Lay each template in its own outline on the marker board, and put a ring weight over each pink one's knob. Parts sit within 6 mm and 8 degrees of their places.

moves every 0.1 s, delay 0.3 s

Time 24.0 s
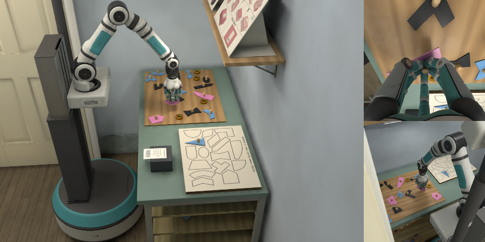C537 R483815724500600501561501421011t500488646i514495646m509512647r493510646l490496646e417675711

R520499452500510499500
R520499452499510500500
R520499452499509500500
R521499453500509500500
R521499453500510500500
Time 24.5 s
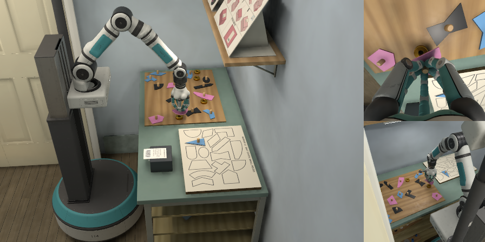C537 R495814699500600501546501411011t500488646i514495646m509512647r493510646l490497646e423679699

R519500455499510499500
R516499461499509499500
R513500470500508500500
R509504478500506500500
R506508486499504499500
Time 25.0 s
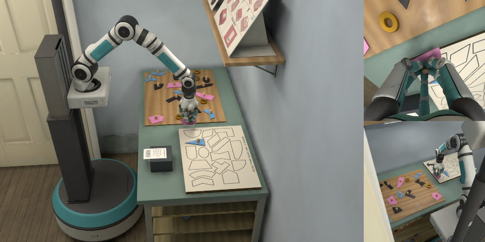C537 R506815674500600500529500404011t500488646i514495646m509512647r493510646l490497646e429685688

R502511494
R500513499
R498514500
R499510500
R499505500
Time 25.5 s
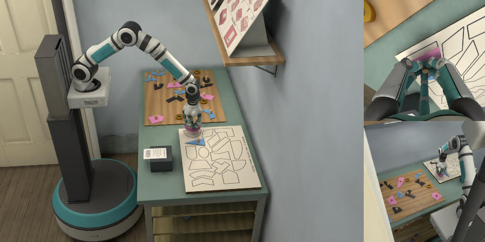C537 R510819666500600500521500402011t500488646i514495646m509512647r493510646l490497646e433691683

hold
hold
hold
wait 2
Rm488485488l517505489
hold
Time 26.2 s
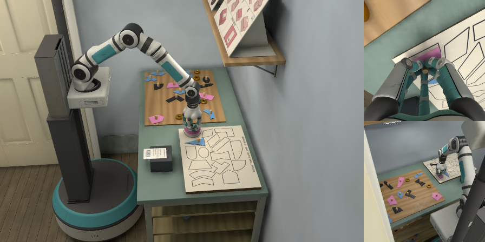C537 R510823666500600500521500402011t500488646i514495646m509512647r493510646l490497646e435693683

hold
R499505500
R500510500t500509495i486505492m491488492r508490492l513504492
R500510500t500503499i495502498m497496498r503496498l505501498
R500505500t500499500i501500500m500501500r500501500l499500500
hold
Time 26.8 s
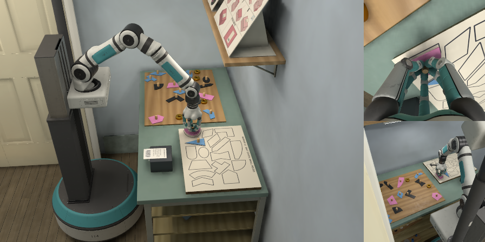C537 R510824666500600500521500402011t500488646i514495646m509512646r493510646l490496646e435693683

Rt500499499m500500499r500501499
Ri501500499m500500499l500500499
Rt500497499i503499499m502502499r499502499l497499499
Rt500493500i507498499m504505499r496506500l491497499
Rt500491501i509497500m506508500r494508501l487496500
Ri506498501m504505501l491497501
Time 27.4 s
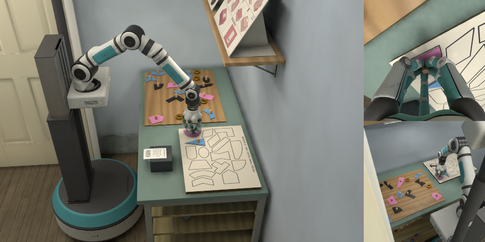C537 R510827666500600500521500402015t500485646i516495646m510514647r491512646l488496647e436695683

Ri502499501
R499493500r499501500
R499484500
R499478500
R499477500
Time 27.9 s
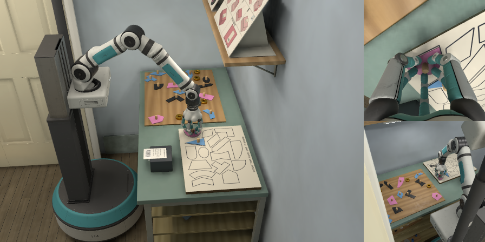C537 R510827666500600500521500402033t500476647i524492647m515520647r486520647l477492647e436695683

R498481506500498501500
R496485514500497501500
R494491524500496500500
R493496533500495500500
R490499542501493500500
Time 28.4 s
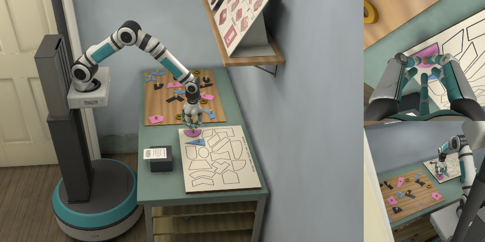C537 R510816668500600500523500403033t500476647i523492647m515520647r486520647l477492647e433690684

R489499550501493500500
R488499554500493500500
R488499555500493500500
R487499555500493500500
R487499555501493500500
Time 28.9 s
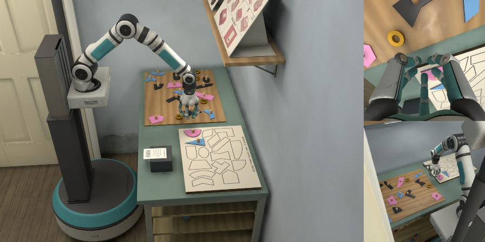C537 R506815689500600500533500406033t500476647i523492647m515520647r486520647l477492647e430685693

R488499555501493500500
R488499554501493500500
R488499554501493500500
R488499554501492500500
R488499554500492500500
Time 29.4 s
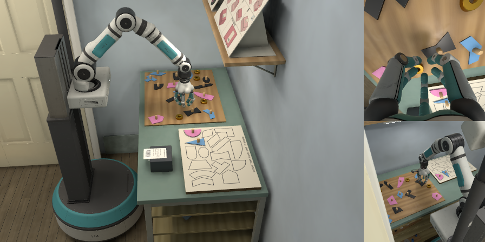C537 R499815719500600500546500411033t500476647i523492647m515520647r486520647l477492647e426682706

R488499554500493500500
R488499554501493500500
R488499554501493500500
R488498554501493500500
R487499554501493500500
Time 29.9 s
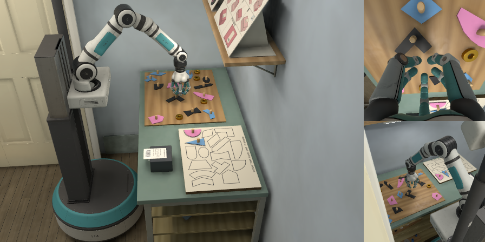C537 R493815749500600499557499418033t500476647i523492647m515520647r486520647l477492647e424683720

R487499553501493500500
R488499553501493500500
R489499548500493500500
R491499540500493500500
R493500530501495500500
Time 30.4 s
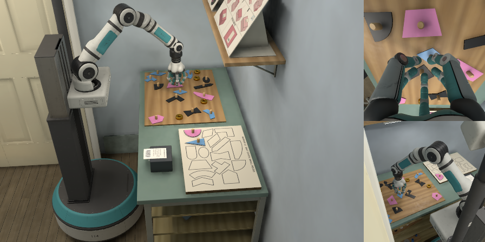C537 R487815778500600500568500427033t500476647i523492647m515520647r486520647l477492647e421687733

R495502521501496500500
R497502511
R498501503
hold
hold
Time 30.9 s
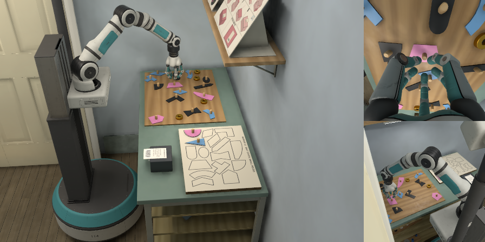C537 R483816796500600500575500434033t500476647i523492647m515520647r486520647l477492647e420692743

hold
hold
hold
R500498498
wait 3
R499505499
R499511499
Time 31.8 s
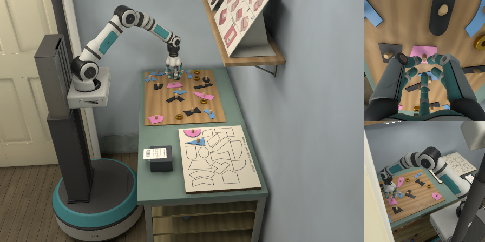C537 R483816797500600500575500434033t500476647i523492647m515520647r486520647l477492647e420693744

R499517499
R499519499t500502500i498501500m498498500r501499500l502501500
R499519498t500505500i495502500m496496500r503496500l505502500
R499516499t500505500m496495500
R499511499t500505500i495502500m497495500r503496500l505502500
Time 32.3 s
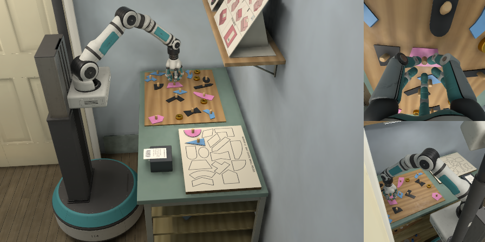C537 R483822796500600500575500434033t500476647i523492647m515520647r486520647l477492647e421695745

R499506499t500505500i495502500m497495500r503496500l506502500
R499502499t500505500i495502500m497495500r503496500l506501500
Rt500505500i495502500m496495500r503496500l506502500
Rt500505500i494502500m496495500r503495500l506502500
Rt500501500i498500500m499499499r503495500l506502500
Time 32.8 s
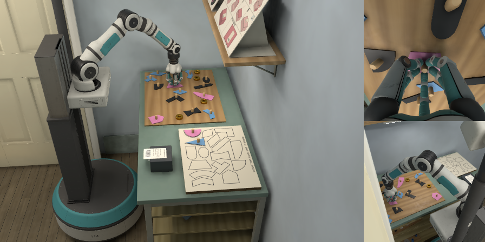C537 R483829796500600500575500434019t500483647i517495647m510514647r489515647l483495647e424699746

Rt500507496i490503495m493491494r506492495l510503494
Rt500519487i474508480m483476479r516478480l527508479
R499498499t500524484i468510474m480472474r518475475l531510473
R500489499t500518488i474508480m483477480r515480481l525508480
R500479498t500515491i478507485m486480485r513483486l521507485
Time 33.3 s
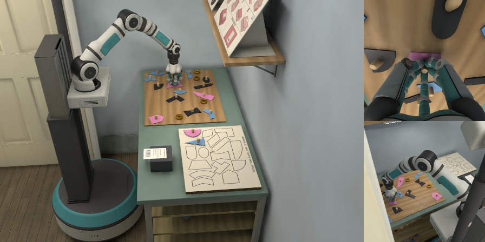C537 R483829796500600500575500434012t500487647i514496648m508512648r492511647l488496648e424699746

R501472491t500513492i480506487m488482487r511485488l519506487
R502472482t500512493i482505488m489483488r510486489l517506488
R504476472t500511494i483505490m490484489r510487491l516505490
R505483464i484505490m490485490r509488491
R507491454500501500500t500510495i485504491r509489492l515505491
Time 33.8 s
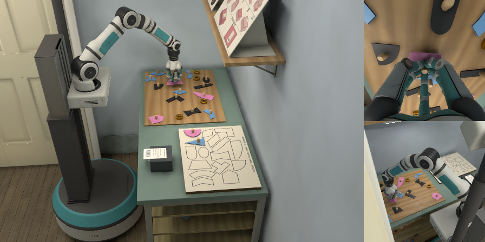C537 R483820794500600500575500434010t500487646i513496647m508511647r492511646l488496647e422695744

R509496447m491486491
R509499443i486504491l514505491
R509499443t500510494i485505491m491486490l515505491
R509499443500501500500
R509499443
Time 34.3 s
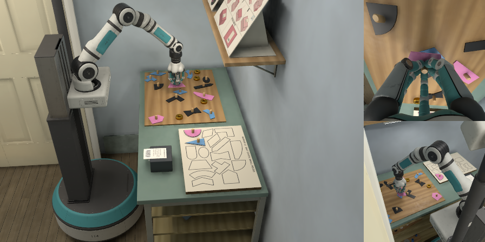C537 R488815771500600501574500433011t500487647i513496647m508511647r492511646l488496647e421686733

R510499443499501500500t500511494i483505490m490485490r510488491l516505490
R509499443t500512493i483505489m490484489r510487490l517506489
R509499443i482505488m489483488r511487489
R509499443t500513493i481506488r511486489l518506488
R509499443500501499500
